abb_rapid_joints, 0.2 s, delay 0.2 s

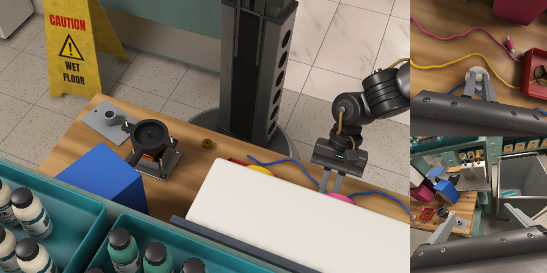R joints 20 106 12 138 -50 6 -52, 443 -373 428, 74 34 -58, 42 -91 -1, 110. L joints 82 80 -122 128 -28 -46 -57, 412 458 32, 53 10 -84, 17 -99 -1, 15. Torso joints 800. Camera 1029 536 972, -51 -33 -79, -54 84 -1
T_ROB_R: MoveAbsJ [19.9,105.7,11.9,138.4,-50.1,6.0,-51.6], vmax, fine, tool0;
T_ROB_R: g_MoveTo 110.0;
T_ROB_L: MoveAbsJ [81.8,80.2,-121.6,127.5,-28.0,-46.5,-57.1], vmax, fine, tool0;
T_ROB_L: g_MoveTo 14.6;
Set_torso [799.8];

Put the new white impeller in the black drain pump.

T_ROB_R: MoveAbsJ [19.8,105.6,11.8,138.2,-50.1,6.0,-51.8], vmax, fine, tool0;
T_ROB_L: MoveAbsJ [90.2,79.1,-117.1,134.2,-48.0,-45.1,-42.2], vmax, fine, tool0;
T_ROB_L: g_MoveTo 0.0;
